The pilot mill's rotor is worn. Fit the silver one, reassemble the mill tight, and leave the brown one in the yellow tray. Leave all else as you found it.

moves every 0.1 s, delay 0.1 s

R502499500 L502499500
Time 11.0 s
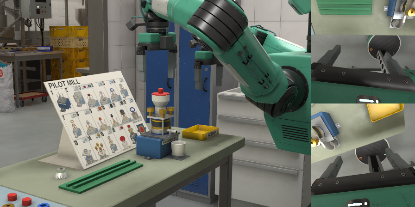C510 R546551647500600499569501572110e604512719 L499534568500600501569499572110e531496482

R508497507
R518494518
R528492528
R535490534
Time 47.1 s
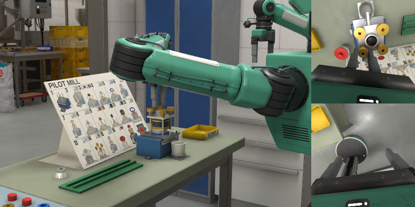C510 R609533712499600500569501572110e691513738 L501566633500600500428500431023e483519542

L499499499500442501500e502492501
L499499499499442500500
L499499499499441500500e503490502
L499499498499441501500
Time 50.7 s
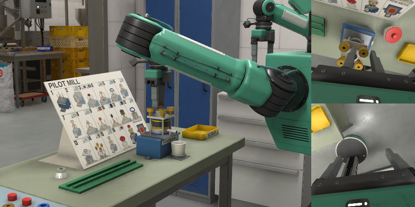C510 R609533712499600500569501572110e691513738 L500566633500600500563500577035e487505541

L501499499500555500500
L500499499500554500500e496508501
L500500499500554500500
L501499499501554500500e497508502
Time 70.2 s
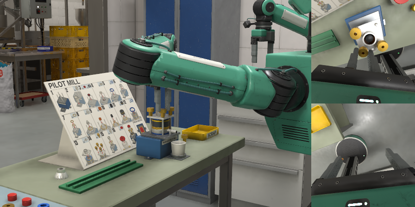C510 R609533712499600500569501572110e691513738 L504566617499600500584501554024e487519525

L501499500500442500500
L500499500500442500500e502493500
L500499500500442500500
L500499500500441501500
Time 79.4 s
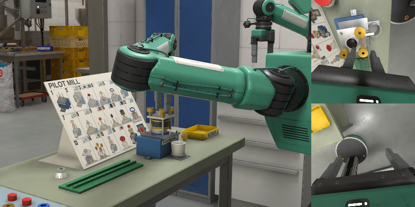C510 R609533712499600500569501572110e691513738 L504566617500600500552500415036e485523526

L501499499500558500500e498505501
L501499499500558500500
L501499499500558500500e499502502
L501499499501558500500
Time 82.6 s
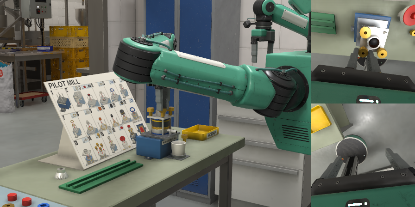C510 R609533712499600500569501572110e691513738 L504566617500600500553500585024e487518525

L501499500500442500500e502492500
L501499500500442500500
L501499500500442500500
L501499500500442500500e502493500
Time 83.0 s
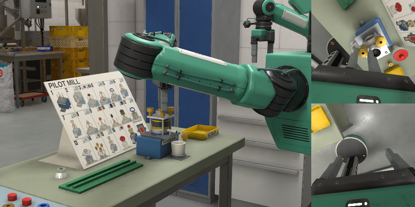C510 R609533712499600500569501572110e691513738 L504566617500600500468500595024e488515525

L501499500500446500500
L501499500500466500500
L501499500500488500500
L501499500500498500500
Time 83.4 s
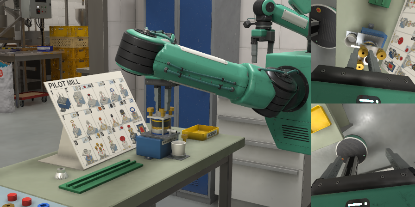C510 R609533712499600500569501572110e691513738 L504566617500600500413500550024e488513525

hold
L501499500500504500512
L501499500500523500500
L501500499500544500500e499502502
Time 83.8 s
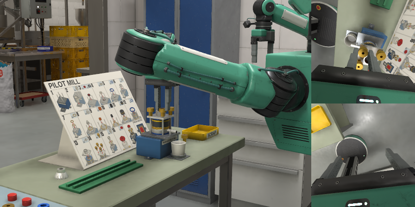C510 R609533712499600500569501572110e691513738 L504566617499600500413499550034e488513525

L501500499500553500500
L501499499500555500500
L500499499500555500500
L500499499500554500500e498505501
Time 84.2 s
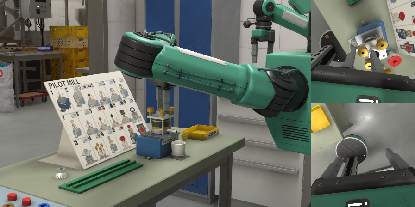C510 R609533712499600500569501572110e691513738 L504566617500600500469500595036e488515525

L501499499500554500500
L501499499500555500500
L501499499500555500500e498504502
L501500499500554500500
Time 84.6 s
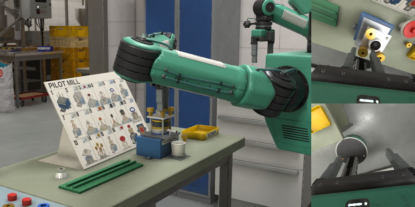C510 R609533712499600500569501572110e691513738 L504566617500600500549500587036e487518525

L501499499500554500500
L501500499500555500500e498505501
L500499500501555500500
L501499499500554500500e499502502
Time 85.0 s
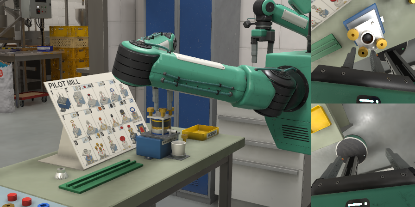C510 R609533712499600500569501572110e691513738 L504566617500600500597500523036e486520526

L501499499500554500500
L501499500500555500500
L500500499500555500500e498505502
L500499499501554500500
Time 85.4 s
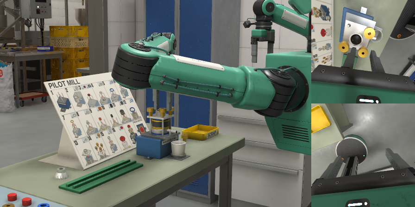C510 R609533712499600500569501572110e691513738 L504566617500600500583500444036e486522526

L501499499501554500500
L501499499500555501500e499502503
L501499500500555501500
L501499500501554500500
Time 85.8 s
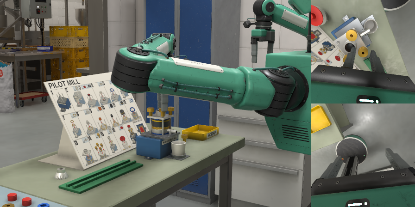C510 R609533712499600500569501572110e691513738 L504566617500600500515500401036e485524526

L501500499500554500500e498506501
L501500499500551500500
L501499499500532500500
L500499499500511500500
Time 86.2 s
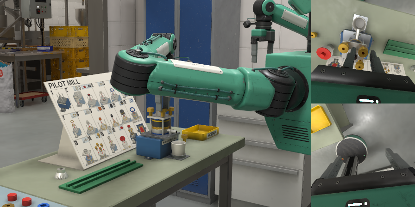C510 R609533712499600500569501572110e691513738 L504566617500600500440500420036e485526527

hold
hold
L501499500500476500464e500496500
L501499500500452500500
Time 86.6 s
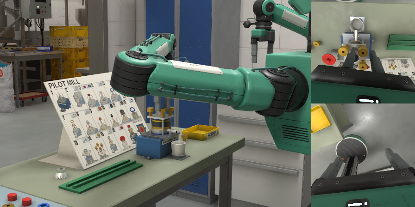C510 R609533712499600500569501572110e691513738 L504566617500600500432500427036e484526527

L501499499500443500500e501495498
L501499499500442500500
L502499499500442500500e501495499
L502499500500442500500
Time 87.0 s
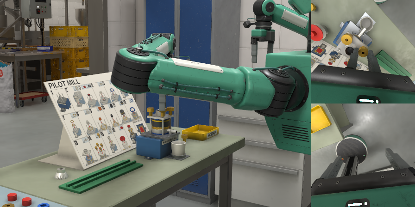C510 R609533712499600500569501572110e691513738 L504566617500600500504500400024e485524526

L501499500500443500500e501494501
L501499500500443500500
L501498500500442500500
L501498500500442500500e501494500
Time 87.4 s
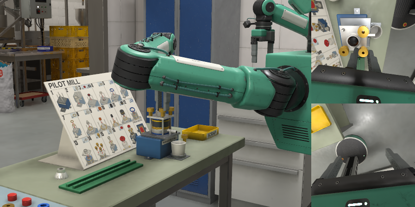C510 R609533712499600500569501572110e691513738 L504566616500600500579500439024e486522526

L501498500500442500500
L501497500500442500500e502492501
L501497500500443500500
L500497500500443500500
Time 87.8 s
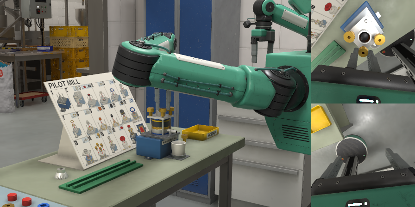C510 R608533712499600500569501572110e691513738 L504566616499600500598501521024e486520525

L500496500500442500500e501493501
L500496500500442500500e502491501
L500495500500442500500e502492500
L500495500500442500500e502493501
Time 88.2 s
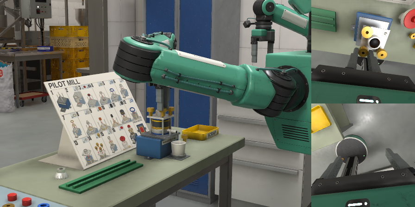C510 R609533712499600500569501572110e691513738 L504566616500600500547500588024e487517525

L500495500500442501500e502492501
L500498499500447501500e502493501
L500499500500467500500
L500499500500488500500
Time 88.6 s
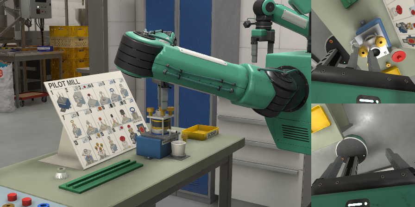C510 R609533712499600500569501572110e691513738 L504564617500600500465500594024e488514525

hold
L501499499
L501497499
L500485499
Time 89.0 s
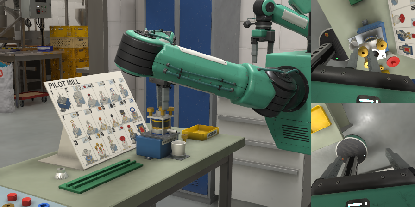C510 R609533712499600500569501572110e691513738 L504564617500600500455500589024e488514525

L501472501500503500500
L509469512500514500500
L516476524500526500500
L522495535500537500500e495485541
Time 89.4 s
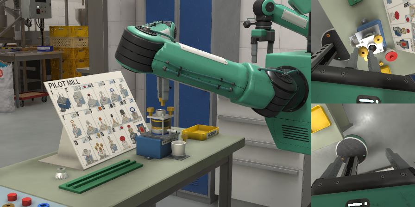C510 R608533712499600500569500572110e691513738 L505555619500600500463500593024e488510528

L525512540500544500500
L527521541501549500500
L526524539501552500500
L523530535501553500500e494512547
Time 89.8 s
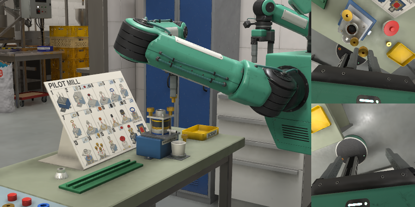C510 R609533713499600500569501572110e691513738 L515558636500600499526501597024e486507548

L520536531501552500500e495516542
L516543523501549500500e495523535
L512547516501545500500e495528527
L507548509501536499500e495528517
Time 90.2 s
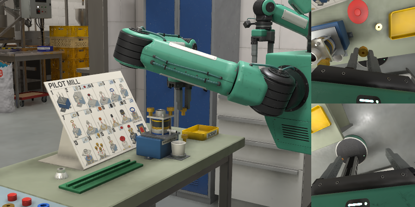C510 R609533713499600500569501572110e691513738 L524574650499600500586501550024e483514566

L503546503500527500500
L501537499500515500500
L501526498
L501513498
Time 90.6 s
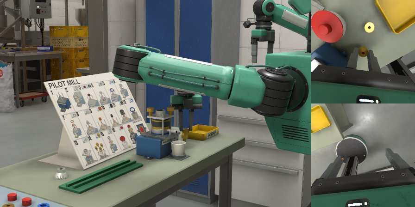C510 R609533713499600500569501572110e691513738 L526594653500600499599500511024e482525572

L500504499
L500499499
hold
hold
hold
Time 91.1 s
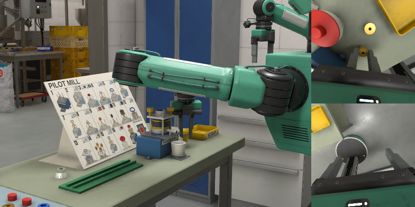C510 R609533712499600500569501572110e691513738 L526597653500600500599500511024e481527572

hold
L500499498
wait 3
L500507499
L500513499
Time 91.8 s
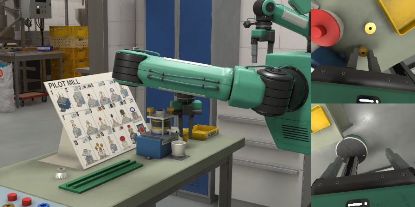C510 R609533712499600500569501572110e691513738 L526597652500600500599500511024e481527572

L500510499
hold
hold
L500501499500500500512
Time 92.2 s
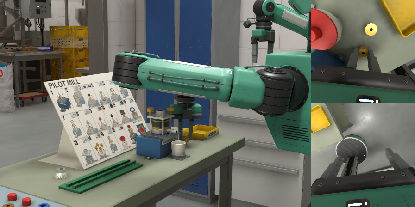C510 R609533712499600500569501572110e691513738 L526601652500600500599500511024e481529572

hold
hold
hold
L501491499
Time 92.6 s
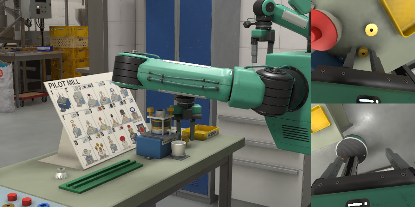C510 R609533713499600500569501572110e691513738 L525602652500600500599500511036e481529572

L500477499e501488497
L500463499501508500500e502481494
L499453498501522500500e504479495
L497451496500536500500
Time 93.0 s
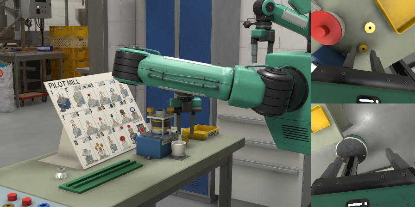C510 R609533713499600500569501572110e691513738 L525593652500600500600500506036e481524571

L493455493500546500500
L489461490500552500500
L486467487500553501500e499496483
L484472484500554501500e499497481
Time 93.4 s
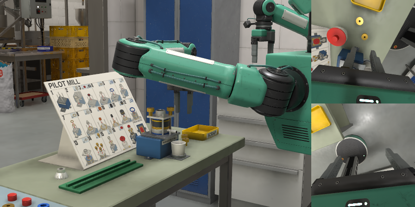C510 R609533713499600500569501572110e691513738 L523573650500600500583500444036e482519566

L482477482500554500500e498503479
L480481480500554500500e498507478
L478485479500554500500e498509477
L477487478500554500500e499508476
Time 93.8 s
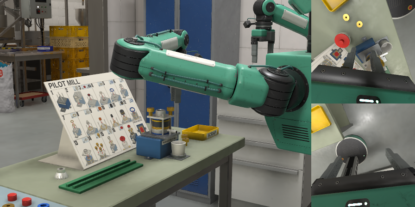C510 R609533712499600500569501572110e691513738 L515562642500600500517500401036e481520556

L476489477500554501500e500508476
L474489476501554501500e501509475
L472489474500554500500
L474498475500551500500
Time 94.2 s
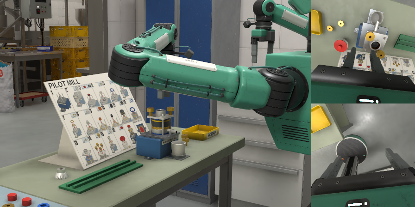C510 R609533712499600500569501572110e691513738 L504557633500600500440500420036e481523544

L478514478500547500500
L485523485500534501500e501516482
L494524493500517501500e501509490
L500517498
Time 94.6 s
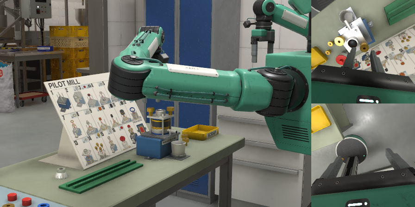C510 R608533712499600500569501572110e691513738 L494562624500600500403500475036e482530534

L501508500500501500500
hold
hold
hold
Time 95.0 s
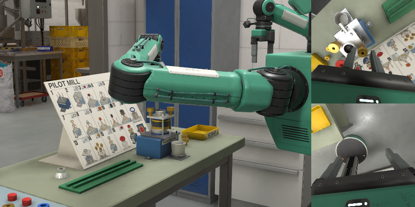C510 R609533712499600500569501572110e691513738 L493567623500600500402500479036e482532533

hold
hold
L502499500
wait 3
L501499499500476500464
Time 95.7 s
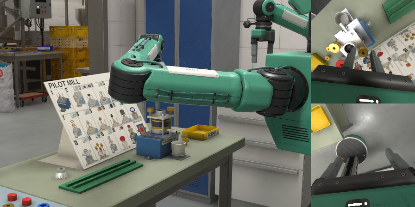C510 R609533712499600500569501572110e691513738 L494567623500600500402500479036e482532533

L501499499500452500500
L500499500500443500500e500496501
L501499500500442500500
L501499500500442500500
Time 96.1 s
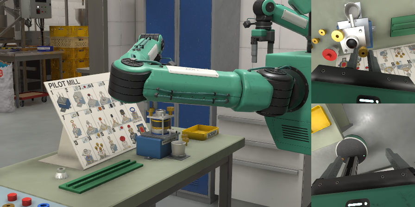C510 R609533712499600500569501572110e691513738 L494567623500600500429500430024e482531533

L501499500500443500500e501494500
L501499500500443500500
L501499500500442500500
L501499499500442500500e500497501
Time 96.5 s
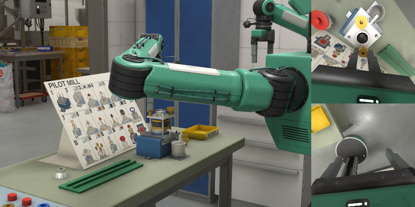C510 R609533712499600500569501572110e691513738 L494567623500600500507500400024e483529532

L501499500500442500500
L501499500500442500500e501493501
L501499500500443500500
L501499500500443500500
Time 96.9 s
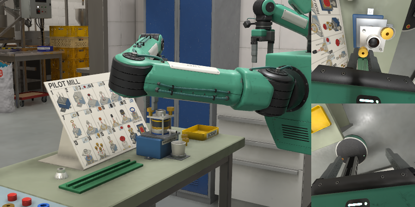C510 R609533712499600500569501572110e691513738 L494567623500600500587500451024e483527532

L501499500500442500500
L501499500500442500500e501493501
L501499500500443500500
L501499500500443500500
